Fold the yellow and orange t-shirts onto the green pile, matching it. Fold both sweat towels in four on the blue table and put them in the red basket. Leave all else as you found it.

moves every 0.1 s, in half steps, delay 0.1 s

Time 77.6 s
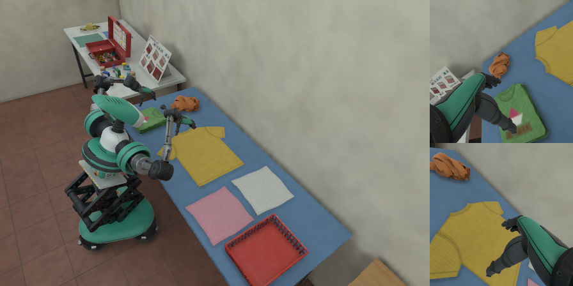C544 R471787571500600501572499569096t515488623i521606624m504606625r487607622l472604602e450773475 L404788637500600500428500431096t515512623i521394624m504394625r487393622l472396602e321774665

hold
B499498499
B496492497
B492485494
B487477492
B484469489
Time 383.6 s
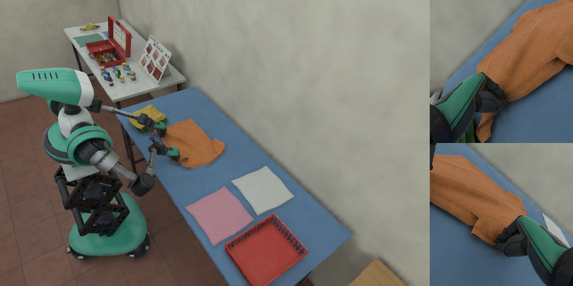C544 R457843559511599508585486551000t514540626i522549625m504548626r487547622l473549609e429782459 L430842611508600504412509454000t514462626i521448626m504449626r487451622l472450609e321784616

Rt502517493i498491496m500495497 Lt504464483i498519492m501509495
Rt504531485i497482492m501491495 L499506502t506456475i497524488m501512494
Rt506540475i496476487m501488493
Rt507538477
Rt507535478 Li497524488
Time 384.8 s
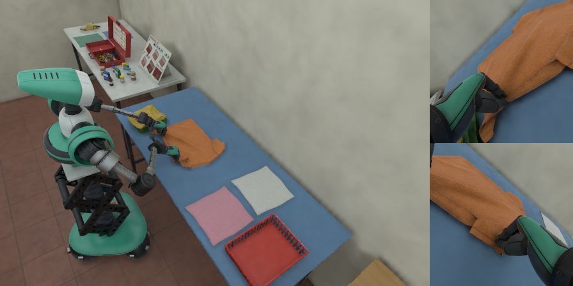C544 R456839558511599506585488551000t514547623i522549625m505547625r487547622l473549609e430781458 L430839611507600504412508453000t514459625i521448626m505449626r487453622l472452609e321783617

R494476490 L502466492499500502500
R495476488497498503500t501496501i499499499m499502500r500502500 L502464492499500504500
R493478486i499501500m499504500r500504500l500504500 L501464488
R492478483497496503500t501499501m499503500 L504462486
R491482481t503523490i498485494m500496497 L504464485499500502500
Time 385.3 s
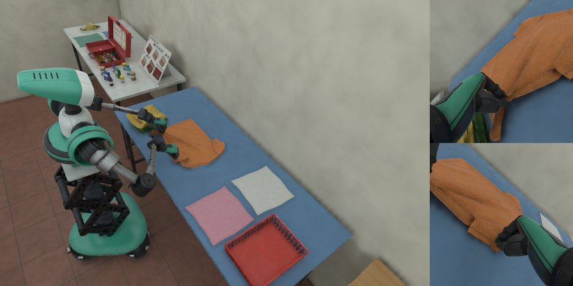C544 R455833556508600504585491552000t514545624i522552626m504549625r487550622l473551609e431778454 L430830609505600503412506453000t514459625i521448626m505449626r487453622l472452609e323782618

R491482481499496504500t504524489 L503466482
R491486481499496504500t502509496i499492497m500499499 L503470482499500504500
R491488481t501499499i498497498m500501500 L503472482
R491492481498498501500t500497500i499498499m500501501 L505474483
R491494481497498503500t500498500 L502478484498500501500
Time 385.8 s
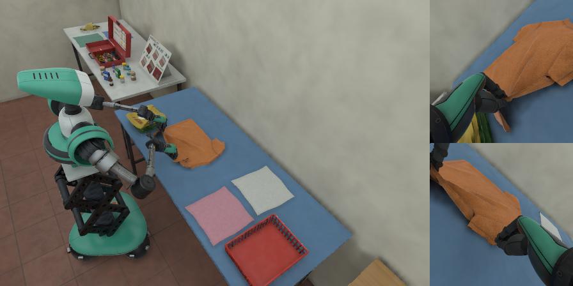C544 R452829551506600503583493555000t514547623i522552626m504550625r487551622l473553609e431776449 L431822604503600503412504453000t514459625i521448626m505449626r487453622l472452609e326781618

R493498486 L501482488
R496498493t500500499
Rm499501500 L501498498
hold
Ri500498500
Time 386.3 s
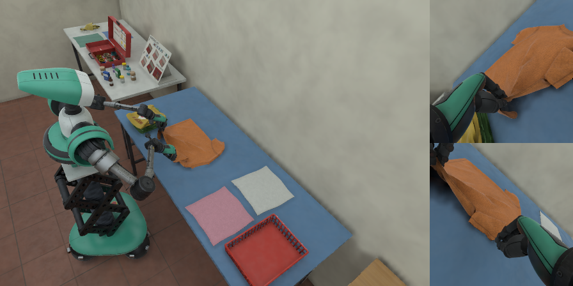C544 R451829548504600502583495555000t514545622i523552626m503549625r487551622l473553609e431775448 L432819602503600502412503453000t514459625i521448626m505449626r487453622l472452609e327781618

hold
R500500500
hold
hold
R500500500
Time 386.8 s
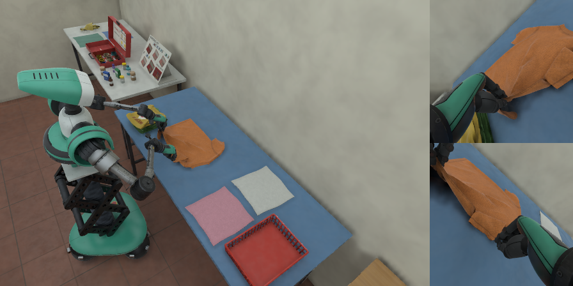C544 R451829548504600502583495555000t514545622i523552626m503550625r487551622l473553609e431775448 L432819602503600502412503453000t514459625i521448626m505449626r487453622l472452609e327781618

hold
Rm501500500
hold
hold
hold
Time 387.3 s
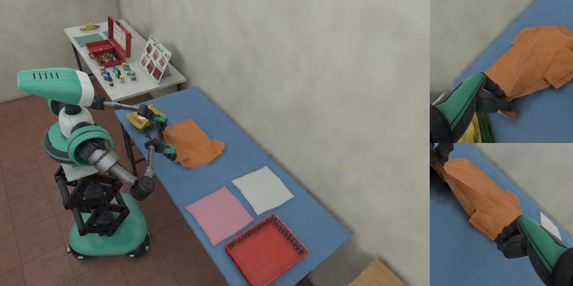C544 R451829548504600502583495555000t514545622i523552626m503550625r487551622l473553609e431775448 L432819602503600502412503453000t514459625i521448626m505449626r487453622l472452609e327781618

R502500507t499500500
R505500512t500493501i500506501m499507501r500507501l498506501
R508500517t499477502i502519502m498523503r500518501l497518502
R508502517t500466501i501532501m498531501r500529500l499527501
R508504517499502502500t500472500i500526499m501522499r501521499l501521499
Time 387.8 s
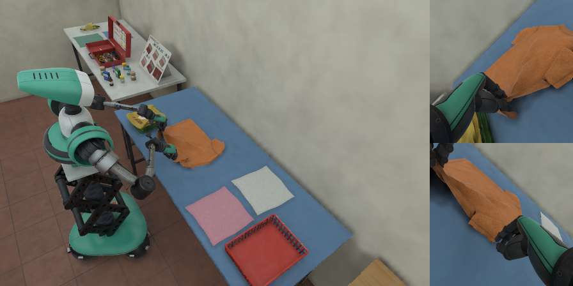C544 R452829551504600502583495555020t513530624i524564628m502566627r487564623l470566611e432776451 L432819602503600502412503453000t514459625i521448626m505449626r487453622l472452609e327781618

R507504514i498515498m502513498l501512498
R507504512t501494500i498505498r500507499l502507498
R505506512t501499500l501505499e505500514
R505510512500502500500i499500500
R505512512
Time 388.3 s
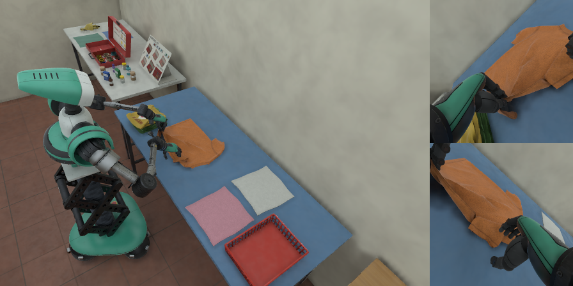C544 R454831554503600502584496554061t514509624i522585626m504584626r488584622l472586609e432777454 L432819602503600502412503453000t514458625i521448626m505449626r487453622l472452609e327781618

R503514511502502501500t501501501i499499500
R503516511502502501500
R502518509500502500500
R502520507
R501520504500502500500
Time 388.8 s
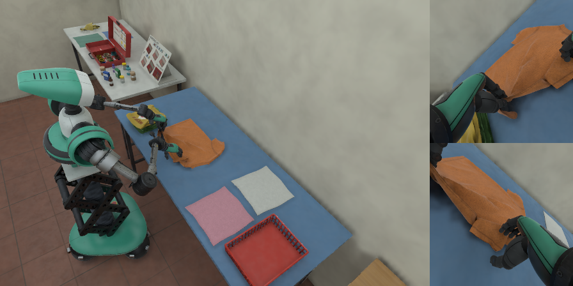C544 R455835557503600502585496553060t515510625i521584626m504584626r488584622l472587609e432779457 L432819602503600502412503453000t514458625i521448626m505449626r487453622l472452609e327781618

R501520502
R501520502500502500500
R499520502
hold
hold
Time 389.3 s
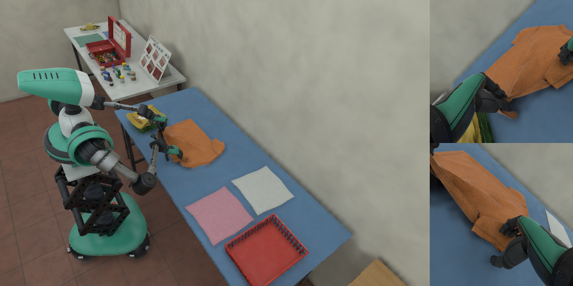C544 R455840558503600502585497552060t515510625i521584626m504584626r488584622l472587609e430781459 L432819602503600502412503453000t514458625i521448626m505449626r487453622l472452609e327781618

hold
hold
hold
R502500501
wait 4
R500502500
R500504500
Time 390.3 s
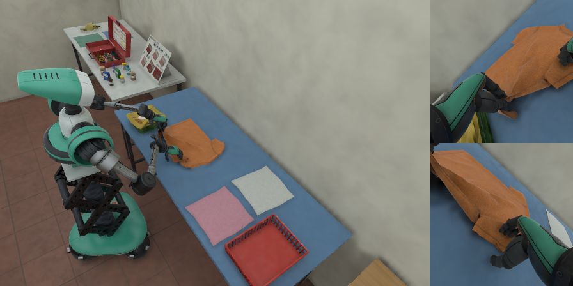C544 R455840558503600502585497552060t515510625i521584626m504584626r488584622l472587609e430781459 L432819602503600502412503453000t514458625i521448626m505449626r487453622l472452609e327781618

R500504500
R500504500
R500504500
R500504500
R500504500
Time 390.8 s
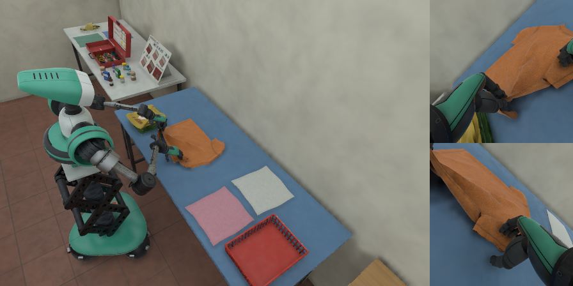C544 R456842558503600502585497552060t515510625i521584626m504584626r488584622l472587609e430781459 L432819602503600502412503453000t514458625i521448626m505449626r487453622l472452609e327781618

hold
hold
hold
Rt500504500i500496500m500495500r500495500l500495500
R499500498
Rt500504500i500495500m500495500r500495500l500495500
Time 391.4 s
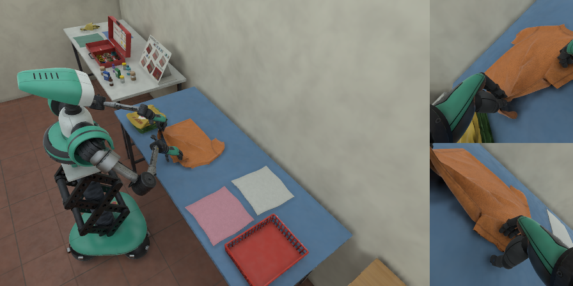C544 R455842558503600502585496552053t515513625i521581626m504580626r488580622l472582609e430781459 L432819602503600502412503453000t514458625i521448626m505449626r487453622l472452609e327781618

R497502497t500504500i500495500m500495500r500495500l500495500
R496502499t500504500i500495500m500495500r500495500l500495500
R496500499t500504500i500494500m500494500r500495500l500495500
R496500499t500504500i500494500m500495500r500495500l500495500
Rt500504500i500494500m500495500r500495500l500495500
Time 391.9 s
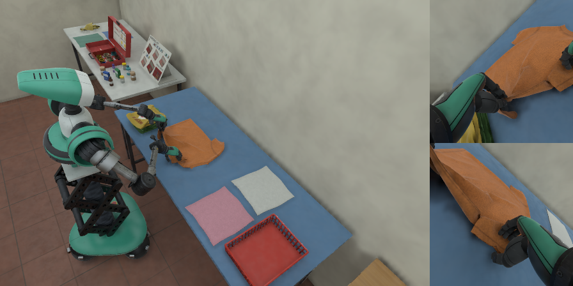C544 R455842557503600502585496552039t516519625i521572626m504573625r488572622l472574609e430781459 L432819602503600502412503453000t514458625i521448626m505449626r487453622l472452609e327781618

R497502497t499505500i500494500m500494500r500495500l500495500
Rt499505500i500493500m500495500r500495500l500495500
R497500497t500505500i500493500m500494500r500495500l500495500
Rt500505500i500493500m500495500r500495500l500495500
R498502499t500506500i500493500m500495500r500495500l500495500
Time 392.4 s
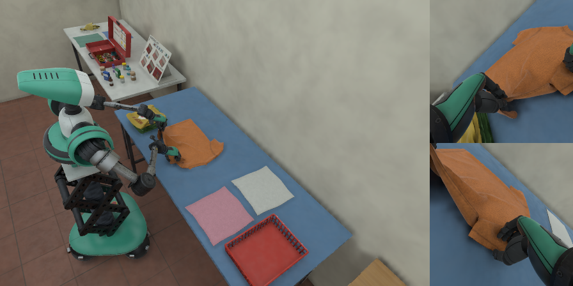C544 R454842557503600502585496552024t515525625i521564626m504565625r488565622l472566609e430781458 L432819602503600502412503453000t514458625i521448626m505449626r487453622l472452609e327781618

R498504499t500506500i500493500m500494500r500495500l501495500
Rt500506500i500492499m500495500r500495500l501494500
Rt500506500i500492499m500495500r500495500l500495500
Rt500506500i500493499m500495500r500495500l500495500
Rt500506499i500494499m500495500r500495500l500495500
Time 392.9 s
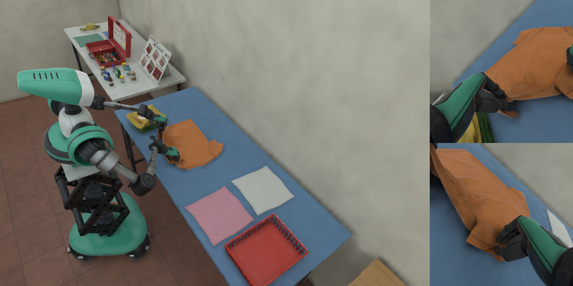C544 R454842557503600502585496552004t515535625i521553626m504555625r488556622l472557609e430781458 L431819602503600502412503453000t514458625i521448626m505449626r487453622l472452609e327781618

Rt500506500i500494499m500495500r500495500l500495500
R500504500t500506500i500495499m500495500r500495500l500495500
Rt500506500i500495499m500495500r500495500l500494500
Rt500509499m500495500r500495500
Rt500509499
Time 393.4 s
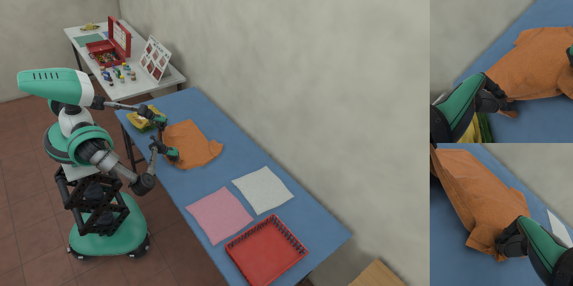C544 R454842557503600502585496552000t515538626i521548625m503549626r487549622l472549610e430781458 L431819602503600502412503453000t514458625i521448626m505449626r487453622l472452609e327781618

Rt501512496i499496498m501497498
Rt503527489i498488495m501493496
Rt506542479i497482490m502487493
Rt507546476i497480489m502486493
hold
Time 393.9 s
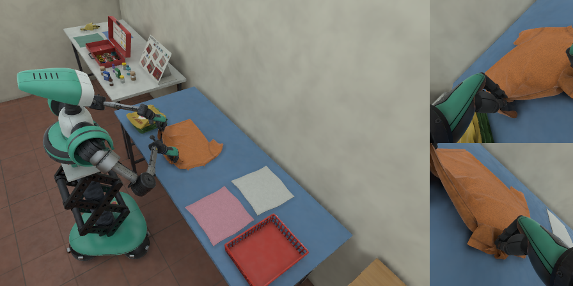C544 R454842557503600502585496552000t511550623i521545624m502548625r488547622l472549609e430781458 L431819602503600502412503453000t514458625i521448626m505449626r487453622l472452609e327781618

R501504498t509535479
hold
hold
R501494498
R501484498500502500500
R501474498
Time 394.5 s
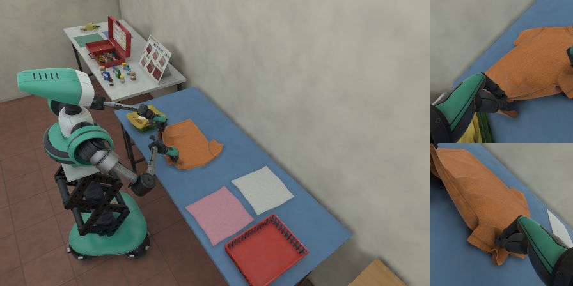C544 R454841557503600502586497552000t513553622i522546624m502547626r488547622l472549609e430781458 L432819602503600502412503453000t514458625i521448626m505449626r487453622l472452609e327781618

R499470498
R499468498
R499468496
R498468493500498500500t507531480
R497468489500496500500t502490502i499504501m502503499r500504500l500504500
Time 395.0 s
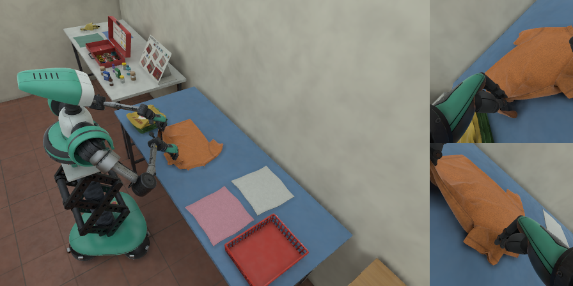C544 R454833556503600502586496552000t513554622i522546624m502547626r488547622l472549609e431779456 L432819602503600502412503453000t514458625i521448626m505449626r487453622l472452609e327781618

R495470486500494500500m502503500
R493472486500494500500i500503501
R491476485t502508496i500494498m501496498
R493480486500496500500t502507496i500495498m500497498
R496488491t500498499i501500500m500499499
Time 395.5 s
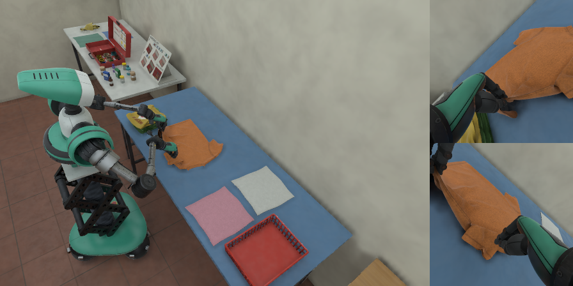C544 R452827552503600502583496555000t514552621i523547625m503550625r488551622l472553609e432776451 L432819602503600502412503453000t514459625i521448626m505449626r487453622l472452609e327781618

R499494496t499491502i501504502m500501501
Rt499494501i501503501m500501501
Rt498494501i501503501
hold
Rt498495500i502504501
R500504500t497493501i502506502m499503501r500502500l500502500
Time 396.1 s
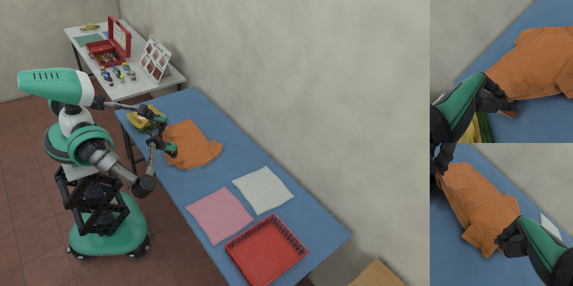C544 R452826552503600502583496556000t514550619i523546624m503549625r488551622l472553609e432776451 L432819602503600502412503453000t514458625i521448626m505449626r487453622l472452609e327781618

R500510500501502498500t497485502i503513503m499510502r500509500l499508500
R498516499t496476502i504521505m499518502r500512500l500516500
R499518498501502498500t496474502i502523503r500515500l500513500
R501518498503502497500t500485501i501515502m501512500l500508500
R501520498503502497500t502494501i499508500m501506499r500506500l501505500
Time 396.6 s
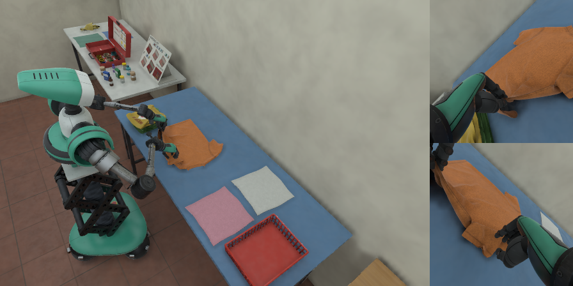C544 R452830552505600503584494554030t510523622i526568629m503568627r487568622l472569609e431777451 L432819602503600502412503453000t514458625i521448626m505449626r487453622l472452609e327781618

R498524499503502497500i498507499m501503499e498504499
R498524499t502500501i499505499r500501500 Le501494504
R501524498501502496500t502501501i498505498
R501522498501504496500t502501501
R501522498503504497500
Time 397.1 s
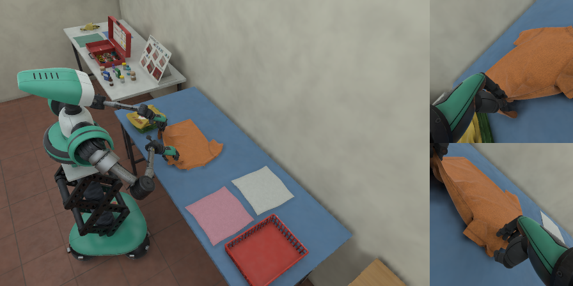C544 R452836551508600504585491553033t513523623i523571628m503570626r487570622l473571609e430779451 L432819602503600502412503453000t514458625i521448626m505449626r487453622l472452609e327780618

R500520500503502497500t501501501i499498498
R498520499
R498518499501502496500
R501512498t501501500i499499499m501500499
R500506500
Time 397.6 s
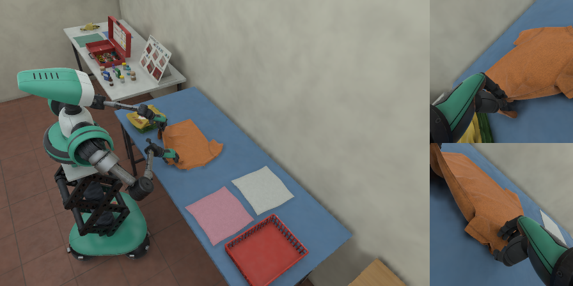C544 R452841551510599506585488551031t514524624i522569626m503570626r487570622l473571609e428781451 L432819602503600502412503453000t514458625i521448626m505449626r487453622l472452609e327780618

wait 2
Rr500499500l500499500
R500500500t501504500i500498500m500499500r500495500l500495500
R500504500t501508499i500495499m500498500
R500506500t501509498i500495499r500496500
R500506500t500505499m500498500r500497500l500497500
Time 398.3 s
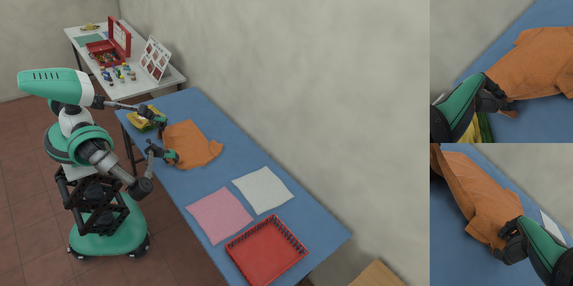C544 R452842551511599506585488551022t516530623i521566625m504568625r487565622l473567610e428781451 L432819602503600502412503453000t514458625i521448626m505449626r487453622l472452609e327780618

R500506500t499500500i500499500
R500506500t499491502i500505501m500502500r500506500l500506500
R500506500
R500506500i500505501
R500508500t500494501m500502501
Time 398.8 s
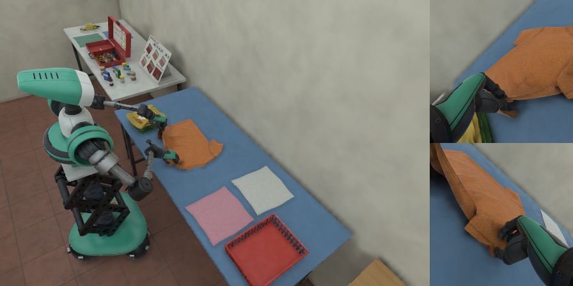C544 R453843551511599506585488551024t515529623i521567625m504569625r487569622l473571610e428782451 L431819602503600502412503453000t514458625i521448626m505449626r487453622l472452609e327780618

Rt500493501i500503500
R501506498
Rt501492502
Rt501491502i500502501
Rt501491502
Rt501491502
Rt500501501i500495500m500496500r500495500l500495500
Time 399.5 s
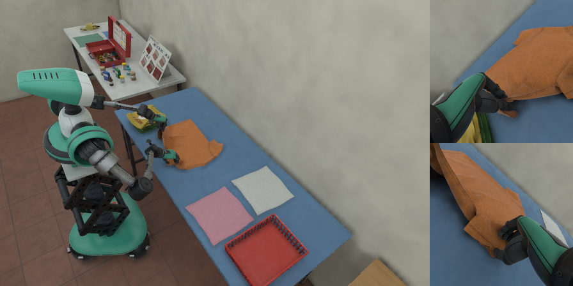C544 R453842552511599506585488551029t515526624i521570626m504569625r487570622l473572610e428782451 L431819602503600502412503453000t514458625i521448626m505449626r487453622l472452609e327780618

R502508501t500503500i500494500m500495500
R504506501t500504500i500493500m500495500r500495500l500495500
R506506502t500505500i500493500m500495500r500494500l500494500
R506506502i500493499m500495500l500494500
R506504502t500504500i500492499m500495500r500494500l500494500
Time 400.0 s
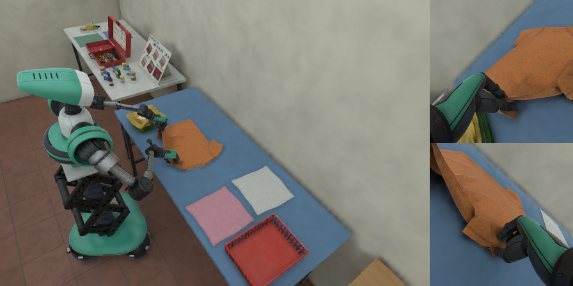C544 R454842552511599506585488551014t515532624i521562626m504562625r487561622l472563610e428782452 L431819602503600502412503453000t514458625i521448626m505449626r487453622l472452609e327780618

R506504502t500504500i500493499m500495500r500494500l500494500
R505504503t500504500i500494500m500495500r500494500l500494500
R505506503t500505500i500494500m500496500r500494500l500494500
R506506502t500505500i500494500m500496501r500494500l500494500
R504506501t500506500i500493499m500496501r500494500l501494499
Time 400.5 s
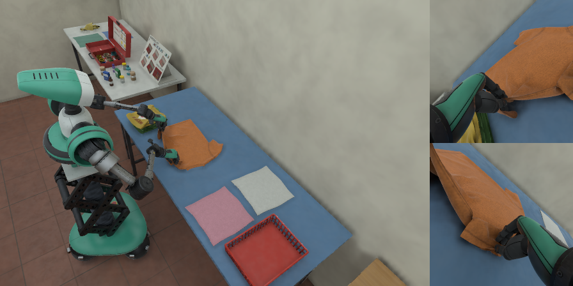C544 R455842553511599506585488551003t515536625i521553626m504554625r487552622l472553610e428782453 L431819602503600502412503453000t514458625i521448626m505449626r487453622l472452609e327780618

R502506501t500508499i500493498m500495500r500495499
Rt501505499m500494500
Rt501513496i499493498m500498499l500499500
Rt503528489i498486494m500494496
Rt505542479i497478490m501491494
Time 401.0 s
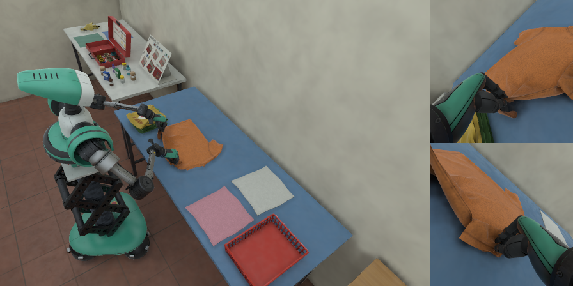C544 R456842553511599506585488551000t513537626i522548625m504550625r487547621l473549609e428782453 L431819602503600502412503453000t514458625i521448626m505449626r487453622l472452609e327780618

Rt507545475i496477488m501489494
hold
hold
Rt508543476
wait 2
R501498498499500502500m502488494
R501490498
